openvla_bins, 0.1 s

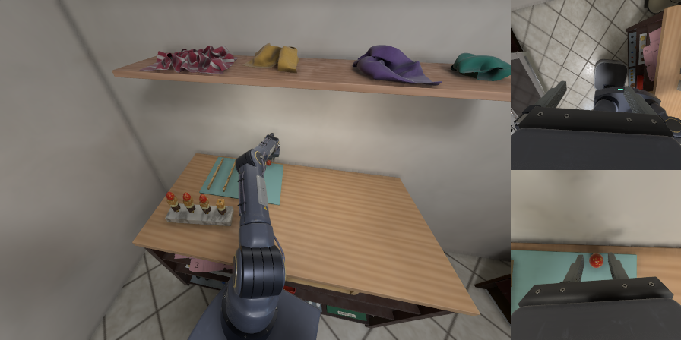R 90 -81 1110, 3 29 96, 100 4 -5, 45. L -466 301 105, 0 73 69, 44 -62 65, 110. Base. Head -64 43. Camera 1576, 0 -73 -69

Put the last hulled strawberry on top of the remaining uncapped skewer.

128 135 134 128 128 128 104 128 128 128 128 128 128 255 128 128 128 128 128
